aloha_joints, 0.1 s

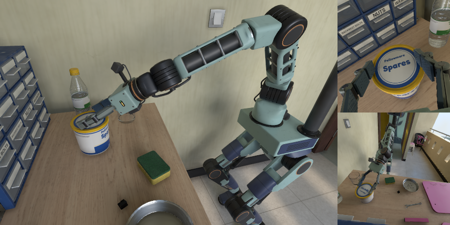R joints -35 37 -33 83 140 -23 72, 784 36 1010, 77 -34 -54, -41 -91 0, 90. Torso joints 229. Camera 701 582 1343, -26 -81 -53, -96 28 4
[-0.613, 0.645, -0.567, 1.445, 2.442, -0.394, 1.262, 0.65, 0.229]

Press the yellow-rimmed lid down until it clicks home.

[-0.588, 0.600, -0.519, 1.423, 2.455, -0.455, 1.210, 0.75, 0.229]
